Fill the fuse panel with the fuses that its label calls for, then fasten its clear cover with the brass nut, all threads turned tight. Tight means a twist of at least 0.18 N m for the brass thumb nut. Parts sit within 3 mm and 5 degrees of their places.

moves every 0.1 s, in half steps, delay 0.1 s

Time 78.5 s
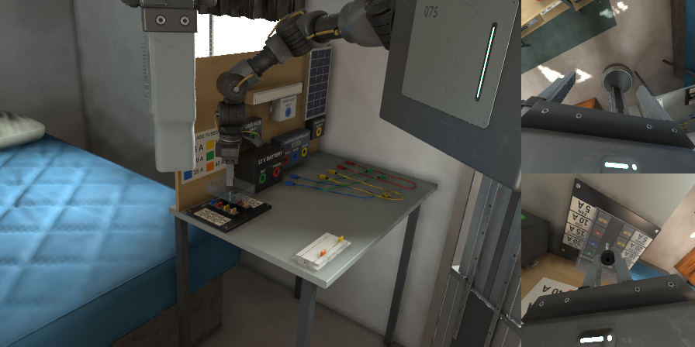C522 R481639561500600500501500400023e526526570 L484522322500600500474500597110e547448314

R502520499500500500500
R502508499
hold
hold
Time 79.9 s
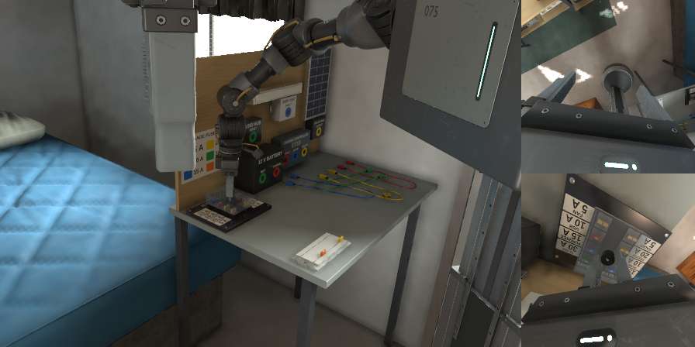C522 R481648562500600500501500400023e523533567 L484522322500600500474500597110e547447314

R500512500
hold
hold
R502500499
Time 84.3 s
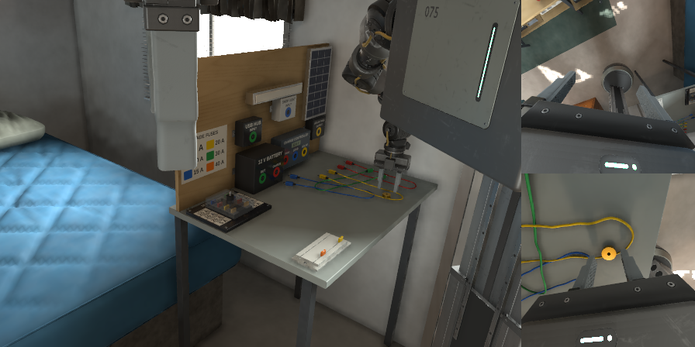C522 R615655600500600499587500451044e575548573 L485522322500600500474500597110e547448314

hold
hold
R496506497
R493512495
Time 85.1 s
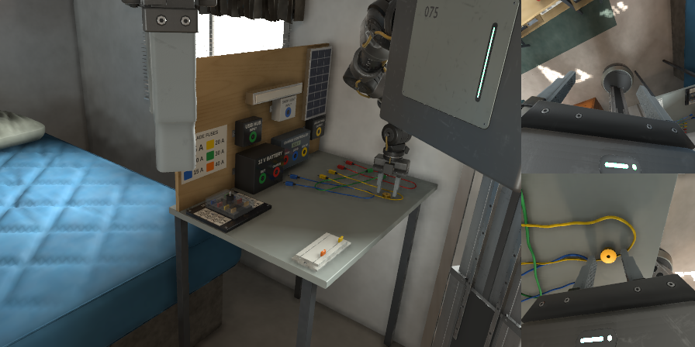C522 R615659599500600500587500451044e576551572 L484522322500600500474500597110e547448314

R502508499
R502502499
hold
hold
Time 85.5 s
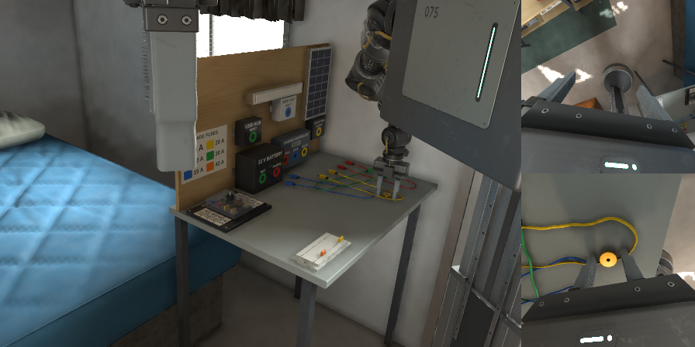C522 R615661600500600500587500451044e577552571 L484522322500600500474500597110e547448314

R500500500502500499477
hold
hold
hold
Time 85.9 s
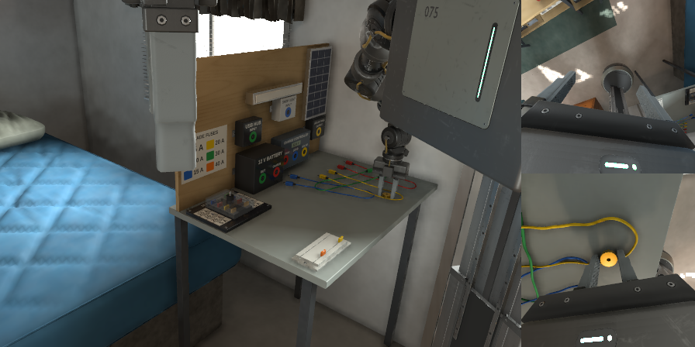C522 R615661600501600501587500451025e576552571 L484522322500600500474500597110e547448314

R500496500
R500476500500500500494
R497452499
R486426494500496500500
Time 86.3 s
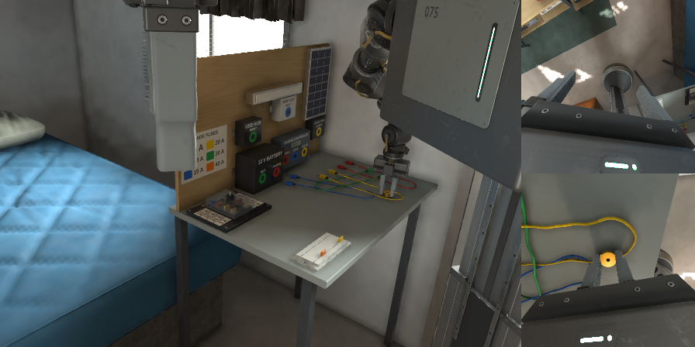C522 R615658600501600501587500451025e575551572 L484522322500600500474500597110e547448314

R469414486498490501500
R438430477498482501500
R412458465498476501500
R398478458500472500500
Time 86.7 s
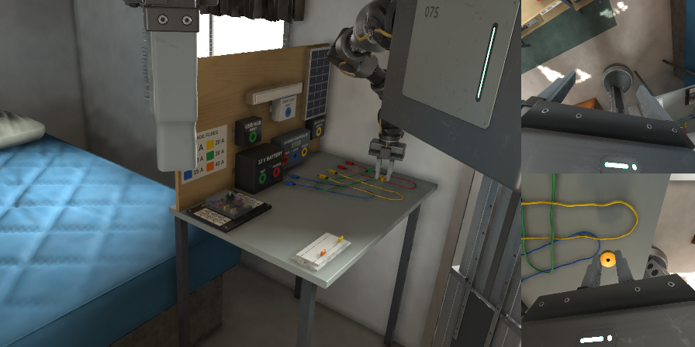C522 R603642595500600501592500461025e559533578 L484522322500600500474500597110e547448314

R393490458500472500500
R393494458497472499500
R395494457497472499500
R395494457500474500500
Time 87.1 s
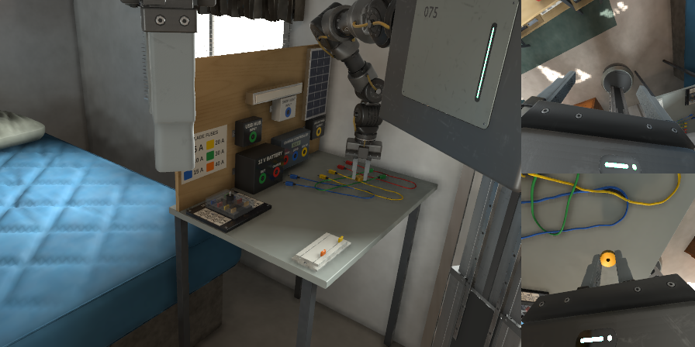C522 R583641587500600500598500479025e550521579 L484522322500600500474500597110e547448314

R395496457500474500500
R392496456500472500500
R393494458500472500500
R395494457500474500500
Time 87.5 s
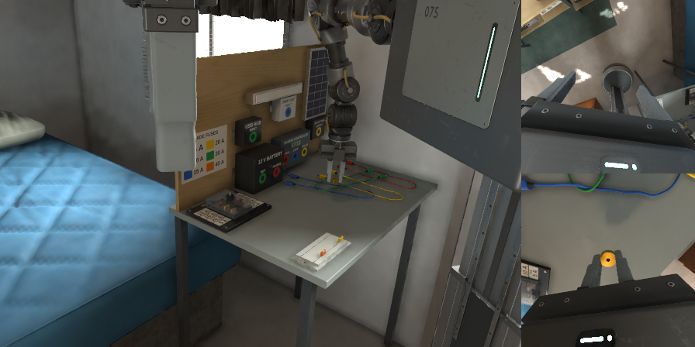C522 R561640578500600501600500499025e546510579 L484522322500600500474500597110e547448314

R396494459500474500500
R398496458499472498500
R396496459499472498500
R396496459500474500500
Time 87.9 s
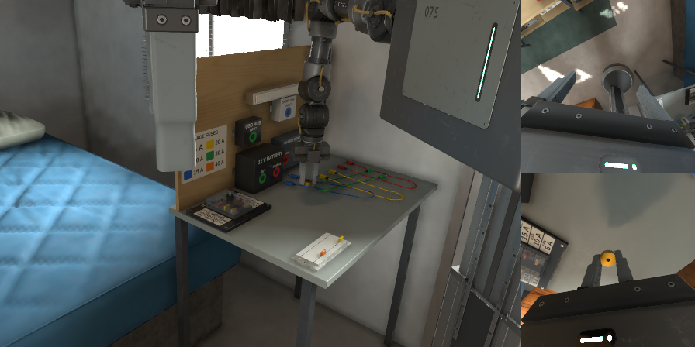C522 R539639569500600501598500519025e544506579 L484522322500600500474500597110e547448314

R396494459500474500500
R396496459500474500500
R393496463500472500500
R392498474500472500500
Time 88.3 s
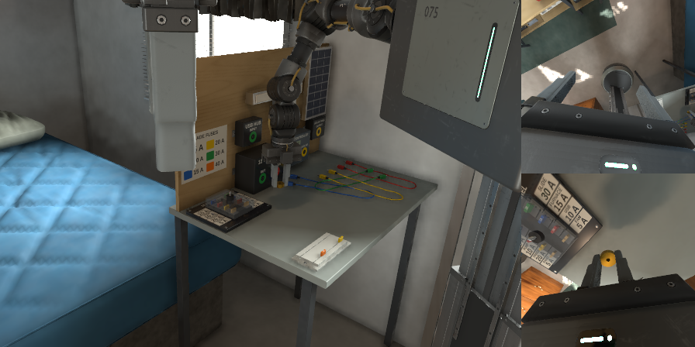C522 R516638560500600500592500538025e541512578 L484522322500600500474500597110e547448314

R390498488500474500500
R389502504500480500500
R395504517500486500500e457552474
R414508519e457542474
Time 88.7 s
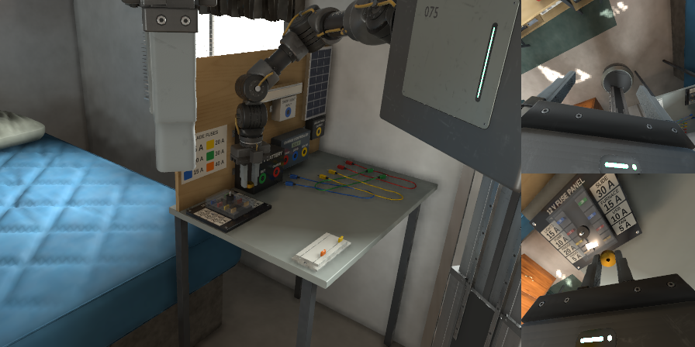C522 R490638559500600500584500554025e533526573 L484522322500600500474500597110e547447314

R436512515
R464518508
R487520504
R499514503
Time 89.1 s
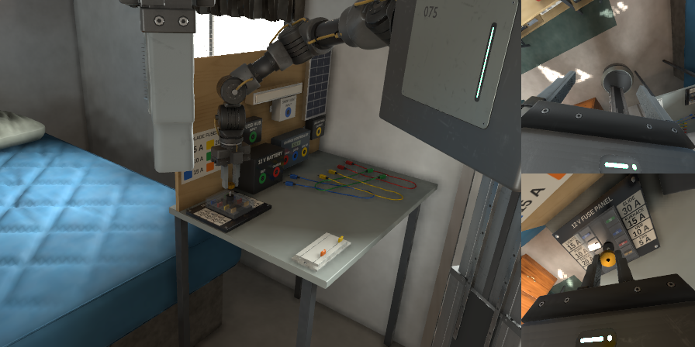C522 R481641561500600500584500555025e527532569 L484522322500600500474500597110e547448314

hold
hold
hold
R502502499
R503504501
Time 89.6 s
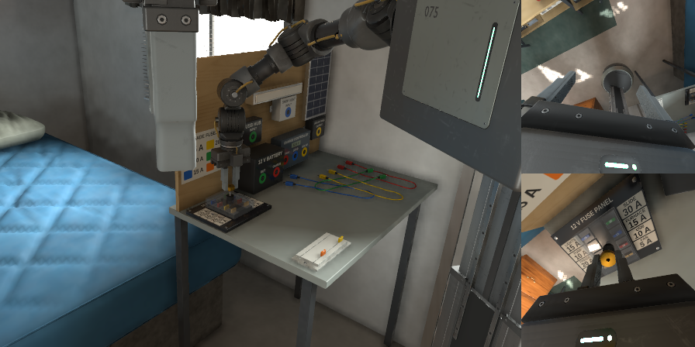C522 R481642562500600500584500555025e527533569 L484522322500600500474500597110e547448314

R501506502
R500508500
R502512499
R502514499
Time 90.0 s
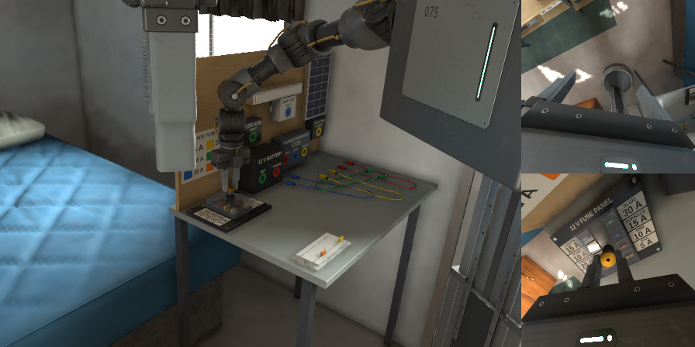C522 R481643562500600500584500555025e527533569 L484522322500600500474500597110e547448314

R499514498500498500500
R499512498
R502508499
R501506497
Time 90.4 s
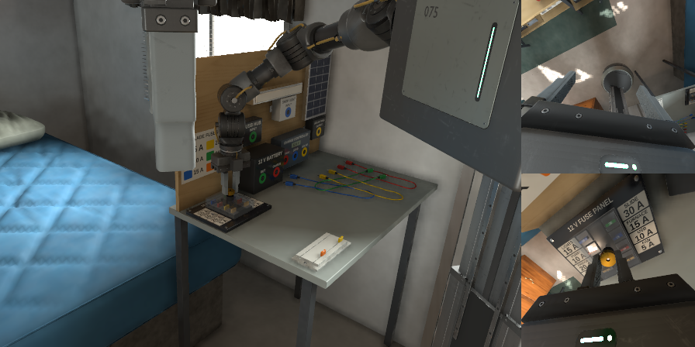C522 R481646562500600500583500555025e526535568 L484522322500600500474500597110e547448314

hold
hold
R501506497500544500500
R501506497500588500500
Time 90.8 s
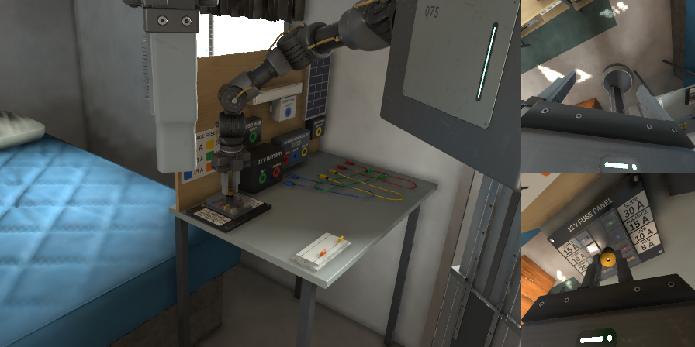C522 R481646562500600500583500555025e526535568 L484522322500600500474500597110e547448314

R501506497500606500500
R501506497500608500500
R501506497500610500500
R501506497500608500500
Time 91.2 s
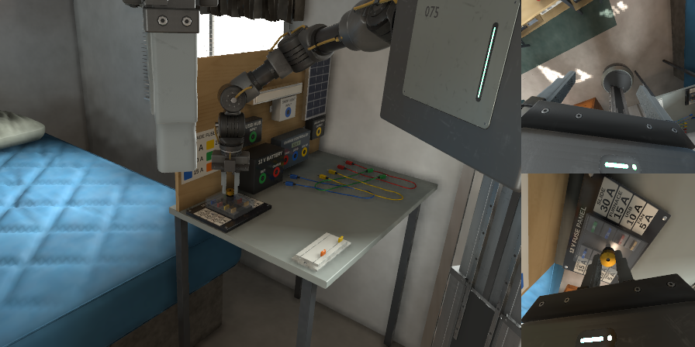C522 R481646562500600501599500489025e527537568 L484522322500600500474500597110e547448314

R501506497501608502500
R501506497501608502500
R501506497500608500500
R501506497500610500500
